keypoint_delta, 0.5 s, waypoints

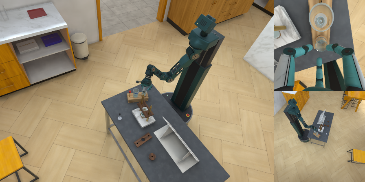R 212 1490 1164, -1 100 -1, 37 2 93, 45, tips 0 -32 152, 27 15 152, -26 15 152. Base. Camera 1640, 7 79 61, 100 -9 0

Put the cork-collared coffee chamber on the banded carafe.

R495508506496501480514499522t500489500i510506500m490506500
